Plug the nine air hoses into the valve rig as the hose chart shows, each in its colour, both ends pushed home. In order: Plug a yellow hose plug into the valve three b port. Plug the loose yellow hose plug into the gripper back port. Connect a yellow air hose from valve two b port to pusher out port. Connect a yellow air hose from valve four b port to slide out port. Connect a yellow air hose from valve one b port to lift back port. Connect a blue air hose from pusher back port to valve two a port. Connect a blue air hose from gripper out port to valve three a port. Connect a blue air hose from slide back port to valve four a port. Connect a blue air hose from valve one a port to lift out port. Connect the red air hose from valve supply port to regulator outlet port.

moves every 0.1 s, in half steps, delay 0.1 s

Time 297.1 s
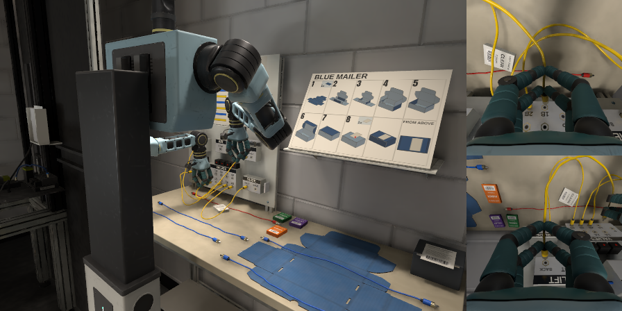C511 R508565541509599511424500565000t519493631i519506630m481508631r481492631e530526465 L468605576509599510424500565000t519507630i519494630m481492630r481507630e404549520

hold
hold
hold
R503496503497502503500 L500500506503514503500
R505496509496504507500 L500500511503524503500
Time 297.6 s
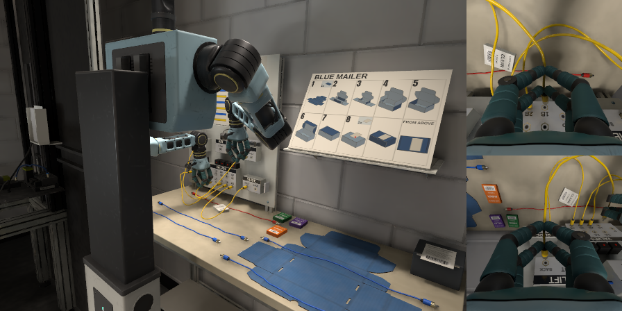C511 R508565541509599511424500565000t519493631i519506630m481508631r481492631e530526465 L468605576509599510424500565000t519507630i519494630m481492630r481507630e404549520

R510496513496504507500 L505500517503522503500
R511500514 L511500517
R514502515 L514500515
R514502512 L514502512
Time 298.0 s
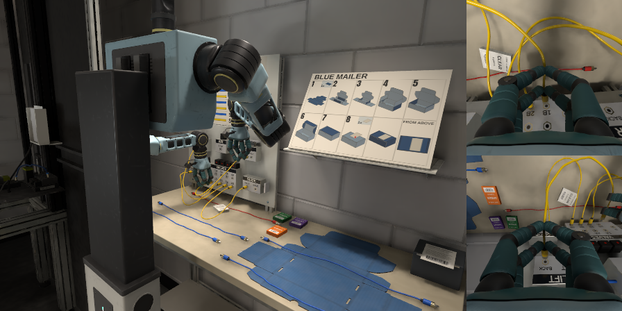C511 R509565543506600508426499567000t519493631i519506630m481508631r481492631e529525467 L469605579509599511432498573000t519507630i519494630m481492630r481507630e405548523

R511504509 L512504510
R508506506 L510506507
R508504506 L508504506
R507502504 L507500504
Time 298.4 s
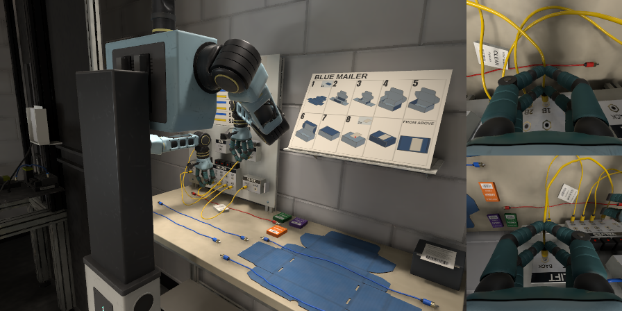C511 R512566546506600508426499567000t519493631i519506630m481508631r481492631e529523468 L471606581509599511432498574000t519507630i519494630m481492630r481507630e408547525

hold
Lt500494498i500509496m500511496r500490496
Lt500492496i500511494m500513494r500487494
Lt500491496i500514493m500516493r500485493
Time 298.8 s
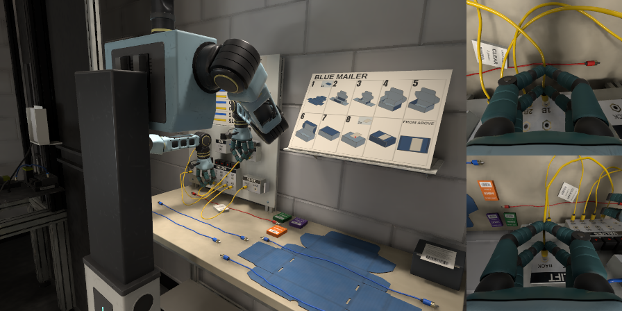C511 R512566547506600508426499567000t519493631i519506630m481508631r481492631e528523469 L471606582509599511432498574000t519507630i519494630m481492630r481507630e409547526

Lt500492497i500511495m500513494r500487494
Lt500497499i500505498m500507497r500494497
hold
R506498500 L506498503r500493497
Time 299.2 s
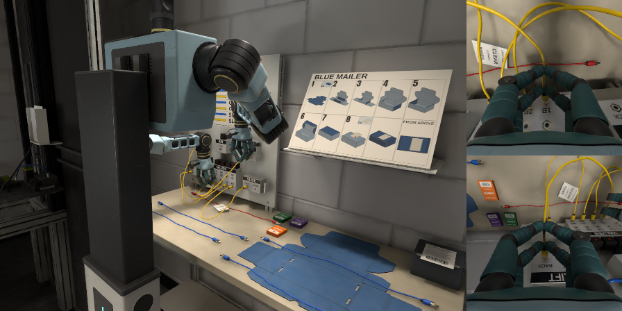C511 R512566547506600508426499567000t519493631i519506630m481508631r481492631e528523469 L472606582509599511432498574000t519506630i519494630m481492631r481507630e409547526

R508498503 L508496506t500496498
R511498506 L510496507
R510500507 L511498509
R511502509 L512500510
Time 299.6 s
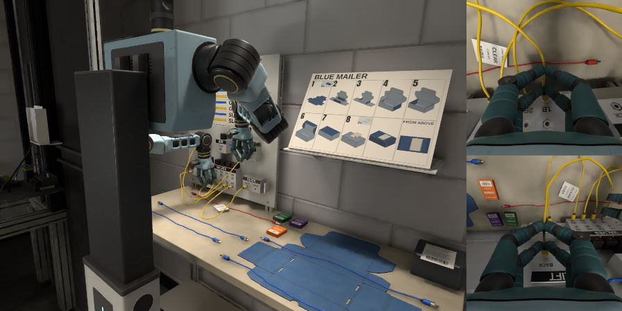C511 R513566547506600508426499567000t519493631i519506630m481508631r481492631e528522469 L472606582509599511432498574000t519507630i519494630m481492630r481508630e410547526

R512502510 L514500512
R514502512 L514500512
R512502510 L512500510
R513500507t500505498i500493497m500493497r500507497
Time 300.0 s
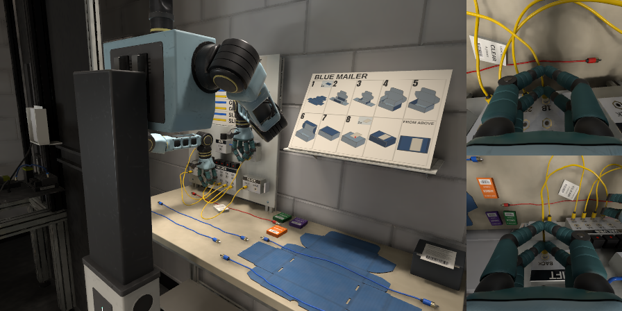C511 R514566548506600508426499567000t519494630i519506630m481506630r481495630e528521470 L473606583509599510432498573000t519506630i519494630m481494630r481505629e412546527

Rt500506497i500491496m500491496r500508496 Lt500496498i500507497m500506497r500494498
Rt500507497i500490496m500490496r500509496 Lt500496499i500506498m500505498r500496499
Rt500508497i500489495m500489495r500511495 Li500507497m500506498r500495498
Rt500508496i500488494m500488494r500512494 Lt500495498i500508496m500507497r500493497
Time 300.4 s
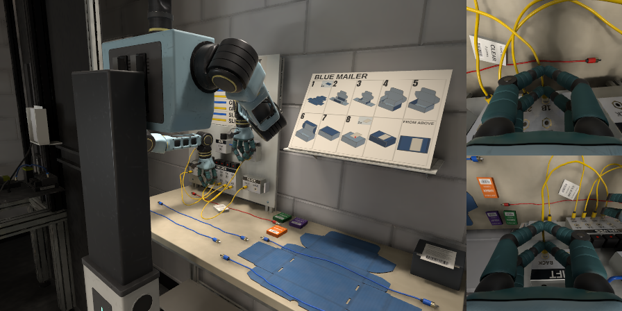C511 R514566548506600508426499567000t519494630i519506630m481506630r481494630e528521470 L473606583508599510432498573000t519506630i519494630m481494629r481505629e412546528

Rt500509496i500486493m500486493r500514493 Lt500496498i500506497m500506498r500495498
Rt500510495i500485492m500485492r500515492 Lt500495498i500507497r500494498
Rt500511495i500484492m500484492r500516492 Li500508497m500507497r500493497
Rt500512495i500483491m500483491r500517491
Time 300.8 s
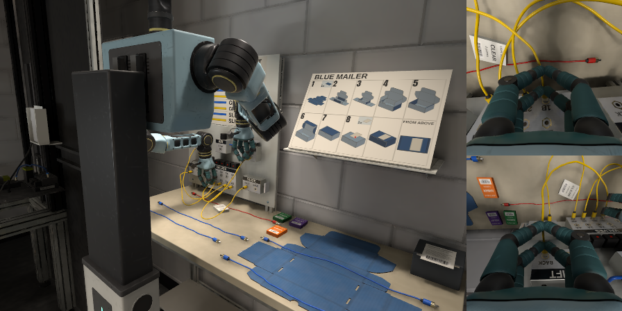C511 R514566548506600508426499567000t519494630i519505630m481506630r481494630e528521470 L473606583508599510432498573000t519506630i519494630m481494630r481505630e413546528

Rt500512494i500482490m500481490r500518490 Lt500496499i500506498m500506498r500495498
Rt500513493i500480489m500480489r500520489 Lt500495498i500507497m500506497r500494497
Rt500514492i500479488m500479488r500521488 Lt500494498i500509496m500508497r500492497
R511502509i500478487m500478487r500522487 L511498509t500495498i500507497m500507497r500494497
R510500507t500515491i500477486m500477486r500523486 L511496509i500508496r500493497
R510498510t500516491i500476485m500476485r500524485 Lt500494497i500509495m500508496r500492496
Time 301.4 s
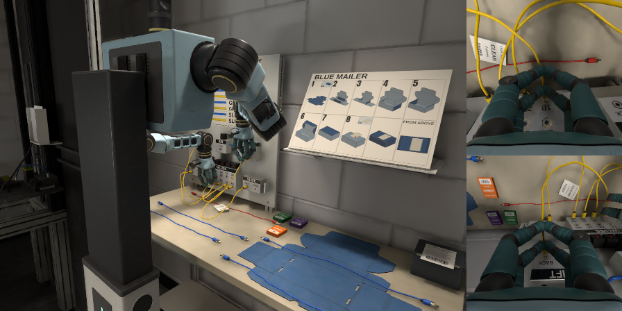C511 R514566548506600508426499567000t519495630i519505630m481506630r481495630e528521470 L473606583509599510432498573000t519506631i519494630m481495630r481505630e412546528

Ri500475484m500475484r500525484 L511496509t500493497i500511495m500509496r500490496
R511498509 L512496510t500495498i500507497m500506497r500494497
R511498509 L511496512
R512498510 L514496512i500508497m500508497r500492497
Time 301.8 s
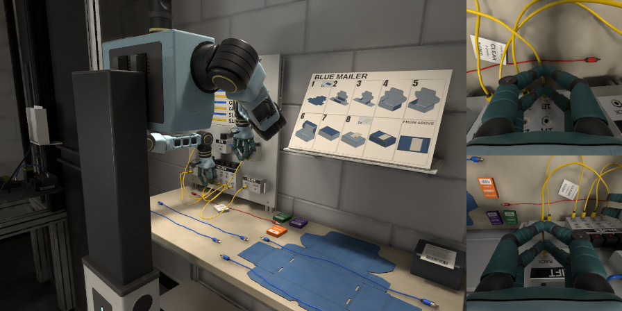C511 R514565548506600508426499567000t519495630i519505630m481506630r481495630e528521471 L473605583508599510432498573000t519506631i519494630m481494630r481506630e412546528

R514500512 L512498510t500494497i500509496m500509496r500491496
Lt500493497i500511495m500510495r500490495
L513500507t500492496i500512494m500511494r500488494
Lt500492496i500513494m500513494r500487494
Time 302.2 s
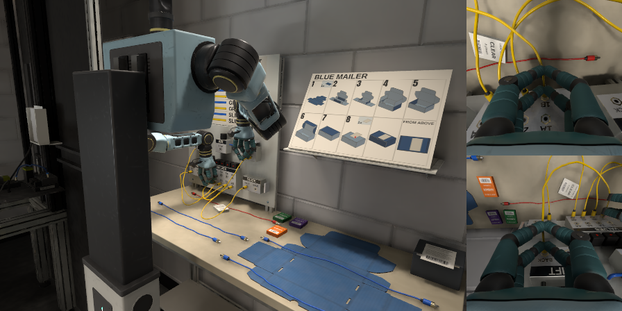C511 R514565549506600507426499567000t519495630i519505630m481506630r481495630e528520471 L473605584509599510432498573000t519506630i519494630m481494630r481506630e413546528

Lt500495498i500508497m500508497r500492497
Lt500496498i500507497m500506497r500494497
hold
Lt500495498i500508496m500508497r500493497
Ri500476485m500476485r500524485 L510500507
R506502500t500509495i500484491m500484491r500516491 L504500502t500499499i500503498m500503498r500497499
R503502497t500497499i500499498m500499498r500501498 L503500497t500505500i500495500m500496500r500505500
R502502496t500490501i500509501m500509501r500491501 L502500496t500509501i500491501m500491501r500509501
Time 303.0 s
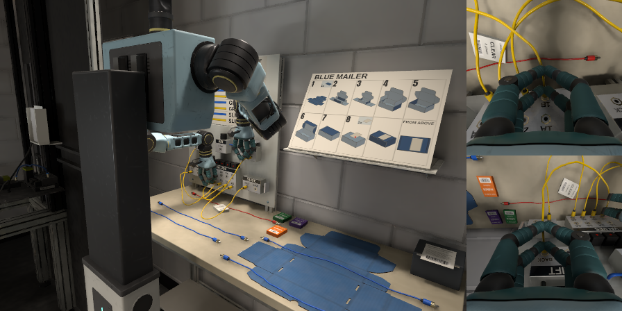C511 R514565549506600508426499567000t519495630i519505630m481506630r481495630e528520471 L474605584509599510432498573000t519506631i519494630m481494631r481506630e413546528

R500496494t500491501i500510501m500509501r500490501 L499496496i500491501r500510501
R492484486r500489502 L490482490r500511502
R479472475m500504501r500494502 L479470478t500502500r500510502
R466470461r500498500 L468466464500500500500r500503501e467508476
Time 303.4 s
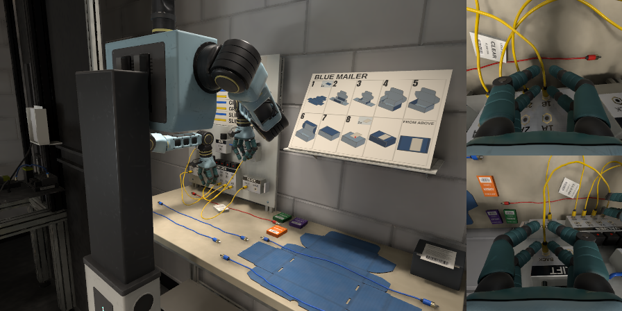C511 R515564548506600508426499567012t519486631i519514631m481514631r481486630e529521470 L474605584509599511432498574013t519515631i519486631m481486631r481514631e411546527

R455480446m500501500 L457468449497500503500r500499500
R442500428 L447472432496500504500
R433526418496500501500 L436472418494500506500
R429564413494500503500 L421472402491496505500
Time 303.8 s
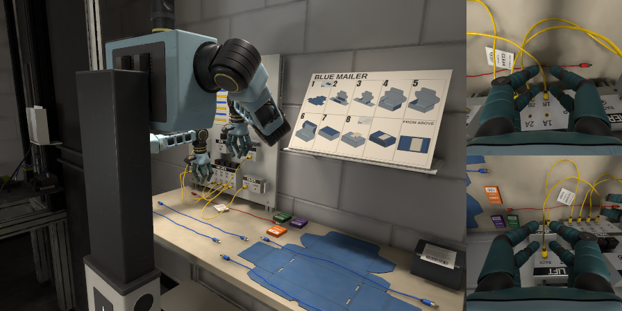C511 R507561541506599509426499567014t519485631i519515631m481515631r481484631e530525466 L467599576508599510432498573015t519516631i519484631m481485632r481517631e403548522

R429594413493502504500 L409472396490488507500e420500433
R436614412494512506500 L406480407490468507500e431500422
R446616414494524506500 L411490427490446507500
R468600420496546507500 L430504459493428504500
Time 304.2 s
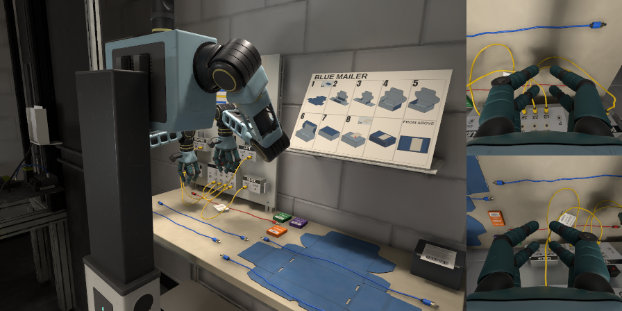C511 R495575526505600506427500569014t519485631i519515631m481515631r481484631e527536456 L452594560505600506427499568015t519516631i519484631m481485632r481516631e388548510

R491580429496566504500 L447514487494420503500
R510558441497578506500 L459522506496418501500
R522544451498584504500 L464522512497418503500
R528536457500584503500 L464522515497418503500e536514466
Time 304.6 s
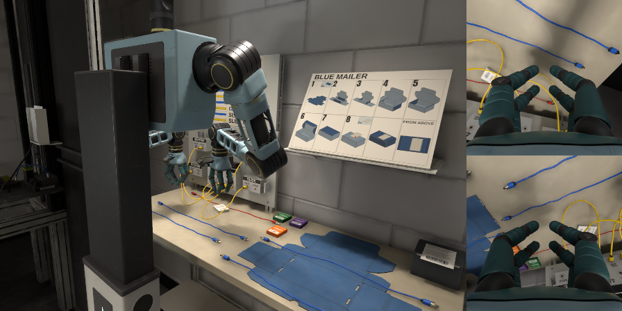C511 R491591513503600502455500590014t519485631i519515631m481515631r481484631e524545444 L441596555502600503404501528015t519516631i519484631m481485632r481516631e386549499

R529534455499584501500 L464520515499418501500e540512467
R532534456499584501500 L463520516499418501500
R534532457500584503500 L463520519499418501500
R535532458500582503500 L464520520500420500500
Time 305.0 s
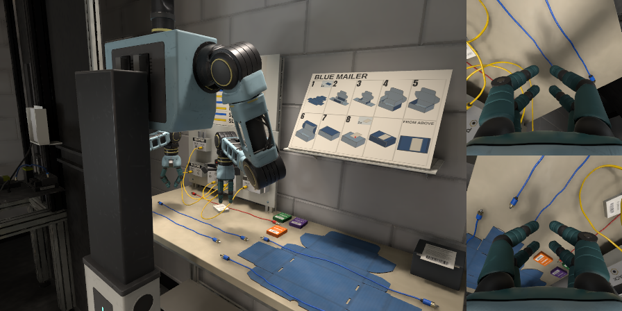C511 R496597505501600500506500600014t519485631i519515631m481515631r481484631e521549433 L434600559500600502402500478015t519516631i519484631m481485632r481516631e393551494

R534532460501578501500 L465518522500424500500
R532530461500570500500 L470516520500432500500
R526524467500558500500 L474514516500444500500
R516514479500536500500 L484508509500464500500
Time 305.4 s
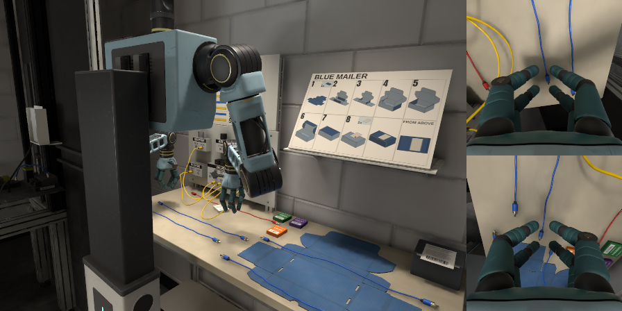C511 R503603498500600500553500585014t519485631i519515631m481515631r481484631e518551424 L428604563500600500423500436015t519516631i519484631m481485632r481516631e399552492

L491502503
hold
hold
hold
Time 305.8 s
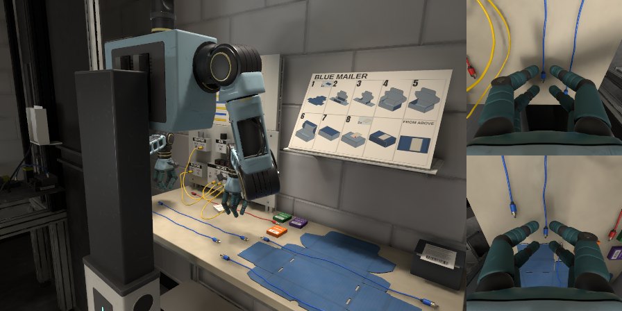C511 R505605496500600500566500575014t519485631i519515631m481515631r481484631e516552421 L426605564500600500435500424015t519516631i519484631m481485632r481516631e401553492

R503536500501502499500 L499538499500502500500
R504574502501506499500e497500506 L497576500
R504598502 L497598503501502499500
R504594502500504500500 L499594501
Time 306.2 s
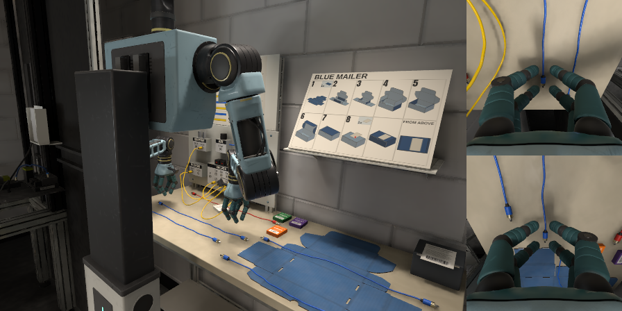C511 R505613497500600500567500574014t519485631i519515631m481515631r481484631e516552421 L425613564500600499434499425015t519516631i519484631m481485632r481516631e402553492

R503576500 L499576499501502499500
R500556497 L497558497
R499532496 L497532497
hold
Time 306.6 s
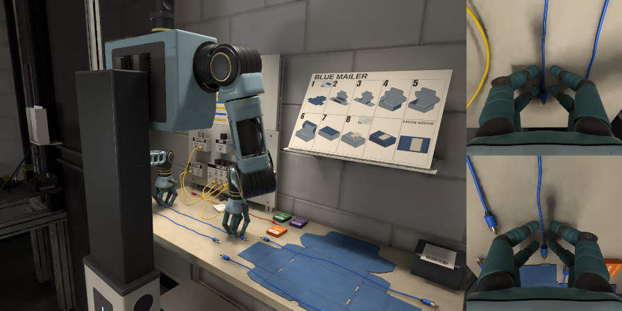C511 R506626497500600499568501573014t519485631i519515631m481515631r481484631e514552423 L425626565500600499433500425015t519516631i519484631m481485632r481516631e402553494

L500504497m500499500
hold
hold
R500506500500502500500t500503500i500497500m500496500r500504500 L503506497500498500500t500497500i500504500m500503500r500496500
R499508501t500505499i500492498m500492498r500507498 L504508499t500494498i500509497m500509497r500491497
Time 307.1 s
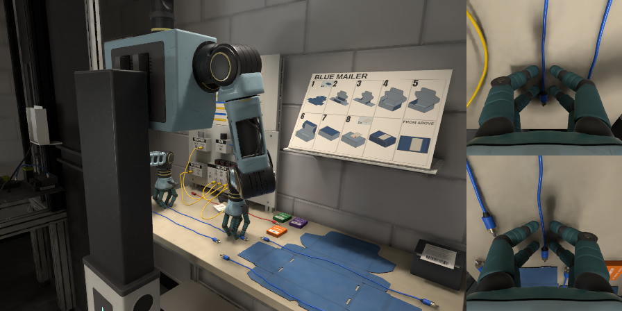C511 R506627497500600500568500573014t519485631i519515631m481515631r481484631e514552423 L425627565500600500433500425015t519515631i519484631m481485631r481516631e403553494

Rt500511496i500484493m500483493r500516494 L504508499500496500500t500488495i500518492m500518492r500482492
Rt500516493i500478489m500476488r500522489 Lt500484493i500524489m500523489r500478489
Rm500482491r500517492 Lt500489496i500516492m500517492r500484492
Rt500506498i500492497m500489496r500510496 Lt500496499i500507497m500510496r500490496
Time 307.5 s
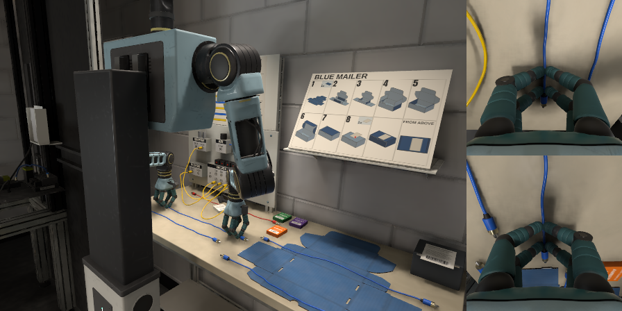C511 R505627497500600500568500573000t519492629i519505627m481508629r481492628e514552424 L426627564500600500435500424000t519508628i519495628m481492629r481509629e403553494

Ri500493497m500490496 Li500506497
Rt500505498r500509496 Lt500497499i500505498m500508497r500491497
Rt500506498i500491496m500488495r500512495 Lt500496498i500507497m500509496r500490496
Rt500510495i500485492m500483491r500517491 Lt500491496i500514493m500516492r500483492
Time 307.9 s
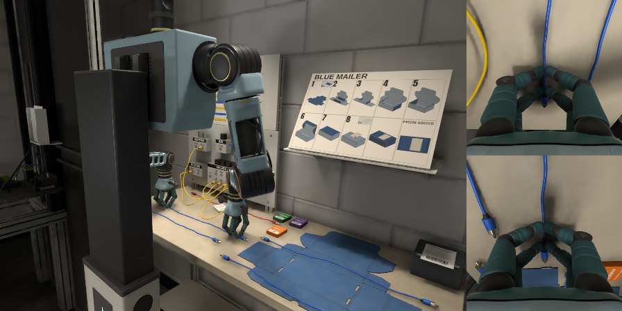C511 R505627497500600500569500573000t519492629i519505628m481508629r481492629e514552424 L426627564500600500435500424000t519508629i519494628m481492629r481509629e403553494

Rt500511495m500482491r500518491 Lt500489495i500516491m500519490r500481490
Ri500484492
Rm500482490 Lr500481490
R501502501 L501502499
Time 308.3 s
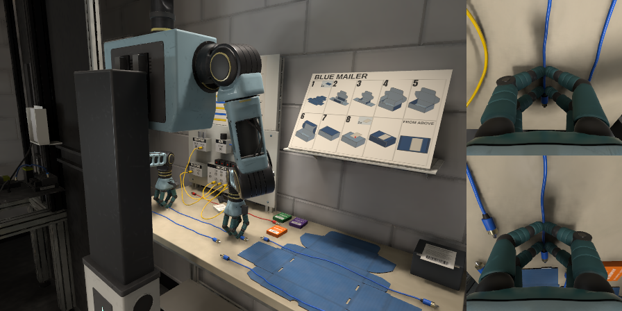C511 R505627497500600500569500573000t519492629i519505628m481508629r481492629e514552424 L426627565500600500435500424000t519507629i519495628m481492629r481509629e403553494

R501500501 L501500499
R501498501 L501498499
R501496499 L501496499
Rt500509496i500488493m500484492r500515493
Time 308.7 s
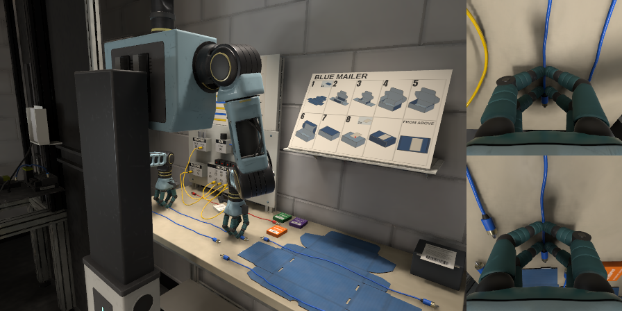C511 R505627497500600500569500573000t519492629i519505628m481508629r481492629e514552424 L426627565500600500435500424000t519507629i519495628m481492629r481508629e403553494

R500492497t500505499i500494498m500491497r500508497 L500490497
R499478499t500503499i500497498m500493497r500506498 L500472497t500492496i500513493m500516492r500484492
R499460499i500496498m500493497 L500448497t500496499i500506498m500509497r500491497
R499440499t500504498m500492497r500507497 L500416497t500498500i500504499m500507498r500493498e499500487
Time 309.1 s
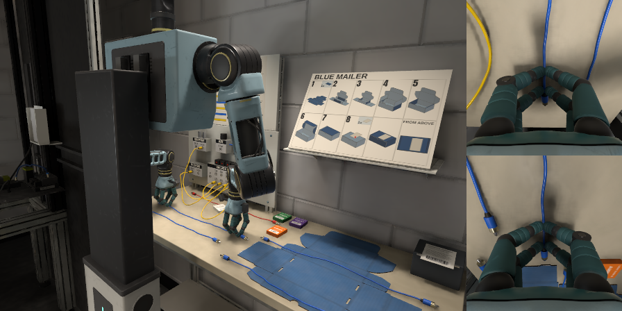C511 R505625497500600500568500573000t519492630i519505628m481508630r481491629e514552423 L426624565500600500435500424000t519507629i519495628m481492629r481509629e403553494

R499424499t500505498i500494497m500491496r500509496 L500392497500504500500t500496499i500507497m500510496r500490496
R497404500500498500500t500507497i500492496m500489495r500511495 L500370497501516501500t500493497i500510495m500513494r500487494
R494390503500494500500t500508497i500489495m500487494r500513494 L500364500501532501500t500491496i500512494m500515492r500484493
R483388514500478500500t500509496i500487494m500484492r500515493 L497394503501554501500t500490495i500515492m500518491r500482491
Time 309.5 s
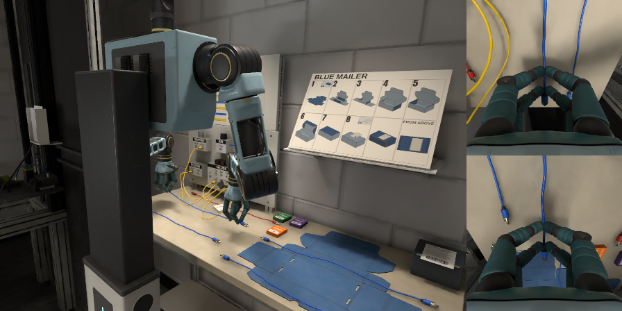C511 R505610497500600501568499573000t519492629i519505628m481508630r481491629e516552421 L426605565500600501431501428000t519507629i519494629m481492630r481509630e401553492

R471398525499460499500t500511495i500485492m500482491r500517491 L496436507501572499500t500489494i500517491m500520489r500480489
R462426536499444499500t500512494i500483491m500480489r500520490 L493472510501584499500t500488494i500518490m500521488r500479488
R458456540497434500500 L493488513501588499500r500479489
R458478540499430501500 L491494514503588497500
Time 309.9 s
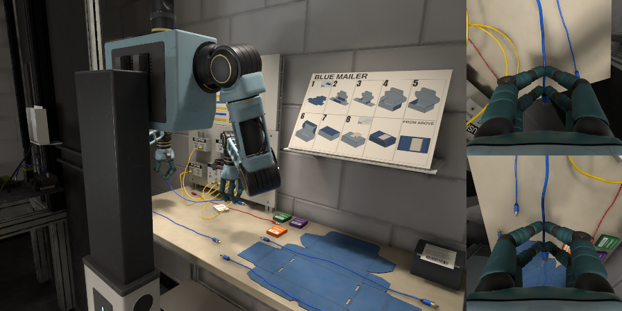C511 R500594502501600501548499588000t519492629i519505628m481508630r481492629e518551427 L426594566501600503407502464000t519506629i519495629m481492630r481508630e393551496

R458488537499430501500 L491494517503586497500e451480533
R459490539500430500500 L492494518503586497500r500480489
R461492537500430500500 L494494520502586496500
R462490539501430501500 L495494524502586496500
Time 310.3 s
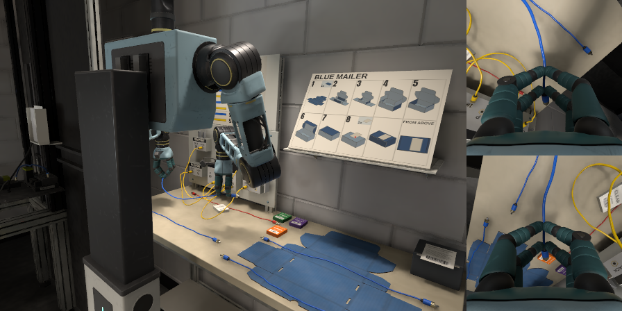C511 R493592510501600500506500600000t519492629i519505628m481508630r481492629e519549437 L424593570504600503402504517000t519506629i519495628m481492630r481507630e384548502

R465490539501430501500 L502498531502582493500
R466490540501430501500 L530516557505566487500e503488561
R468492539501430501500 L560536581506546483500e541500572
R469492537500434500500 L580540595508524482500e567506577
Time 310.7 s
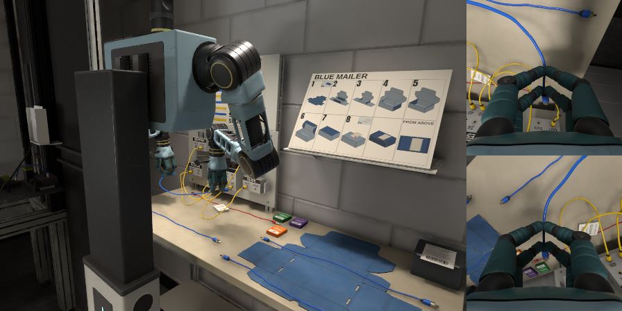C511 R486590517501600500463500593000t519492629i519505628m481508630r481492629e519545447 L427594578510599501420508560000t519506629i519495628m481493630r481507630e379543511

R474492536500438500500 L582530593506510486500e575502573
R475492532500444500500 L570516577
R480492525501452501500 L555504558
R485494514501470501500 L533498532
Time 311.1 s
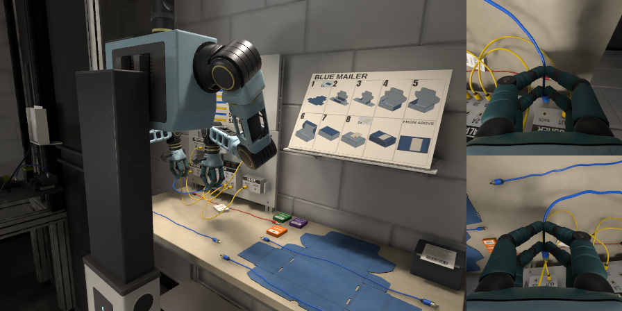C511 R481589524501600500431501572000t519492629i519505628m481508630r481493629e518540456 L440600594518598501426513566000t519506629i519495628m481493630r481507630e391544525

Rt500508497i500490495m500486494r500512494
Rt500504499i500495498m500492497r500507497 L506496500t500491496i500514493m500517491r500484492
Lt500495499i500508497m500511496r500490496
R500498497t500505498 Lt500497499i500505498m500508497r500493497
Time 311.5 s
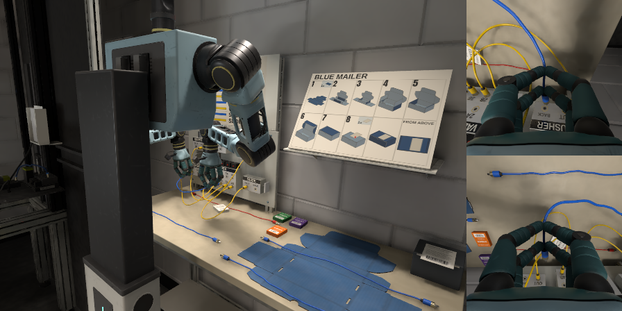C511 R480589525500600500424500566000t519492630i519505629m481508630r481492630e518538458 L443600597518598502426512566000t519507629i519495629m481493630r481507630e395543529

Rm500491496 Li500506498r500492497
Lt500496498i500507497m500509496r500491496
hold
L500498497
